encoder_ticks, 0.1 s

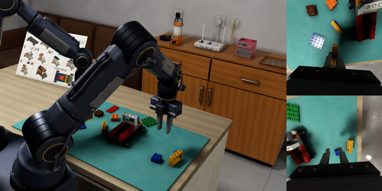R joints 21 32 13 91 -31 58 11, 491 -331 113, 0 0 -100, -8 -100 0, 29. L joints -36 41 -1 101 -20 52 37, 396 -22 120, 0 0 -100, -23 -97 0, 15. Torso joints 522. Base. Camera -393 -779 719, 77 47 -43, 54 -84 5
2289,2407,2194,3083,1692,2712,2171,29,1637,2512,2040,3201,1820,2636,2468,15,522,0,0,2048

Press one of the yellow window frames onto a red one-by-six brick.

2356,2401,2176,3093,1701,2677,2115,29,1593,2596,2029,3074,1851,2678,2558,0,522,0,0,2048
